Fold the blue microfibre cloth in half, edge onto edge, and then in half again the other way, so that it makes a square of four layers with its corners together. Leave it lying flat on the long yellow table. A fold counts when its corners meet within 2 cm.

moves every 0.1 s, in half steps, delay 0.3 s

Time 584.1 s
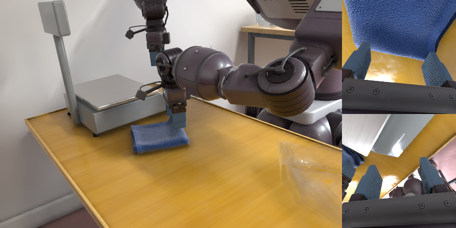C523 R482564522500600500512500599066e482481601 L495599461500600500480500598088e554554398

L500520500
L500510500
hold
hold
L500486500
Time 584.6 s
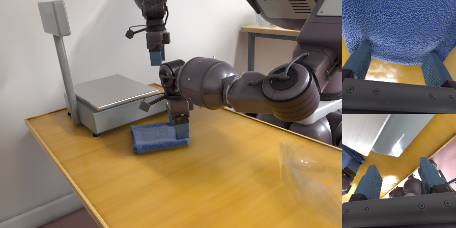C523 R482564522500600500512500599066e482481601 L496605461500600500480500598088e556557399

L501462497
L506432493
L511414489e492466473
L519412482e494464468
L525418476
L537428467e509462450
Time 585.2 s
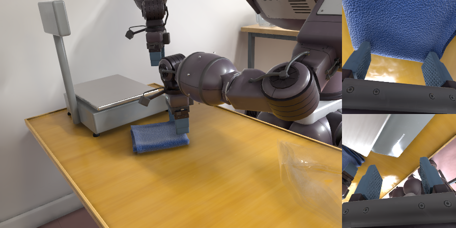C523 R482564522500600500512500599066e482481601 L497596460500600500480500598088e554553395

L546430459e512442436
L556436451e520426422
L565444446e535436423
L569454440e552458427
L571464439e561474436
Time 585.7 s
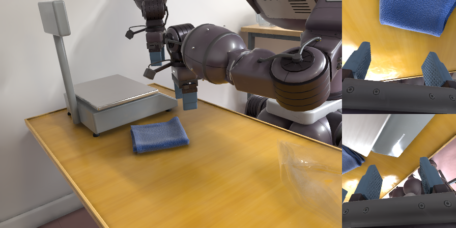C523 R482564522500600499512501599066e482481601 L505576452500600500480500598088e557540381

L556476451
L537486467
L516494485
hold
hold
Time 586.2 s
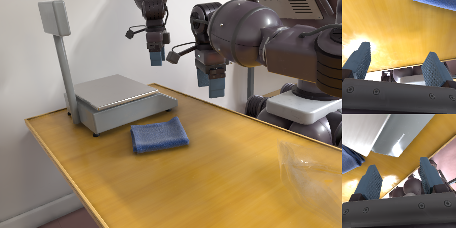C523 R482564522500600500512500599066e482481601 L521566439500600500480500598088e569533367

hold
L500502500
hold
hold
hold
hold
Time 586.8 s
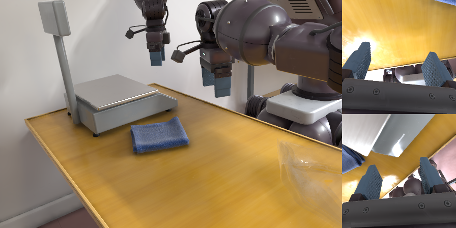C523 R482564522500600500512500599066e482481601 L522566438500600500480500598088e570533367

hold
hold
hold
hold
hold
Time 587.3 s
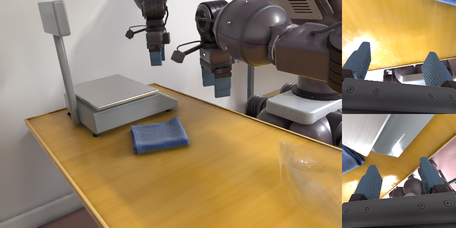C523 R482564522500600500512500599066e482481601 L522566438500600500480500598088e570533367

hold
hold
hold
hold
hold
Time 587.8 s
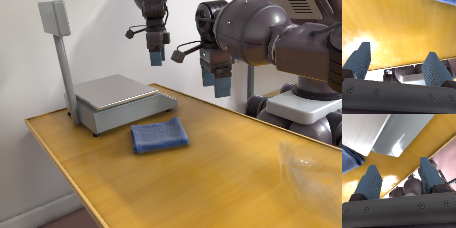C523 R482564522500600500512500599066e482481601 L522566438500600500480500598088e570533367

done
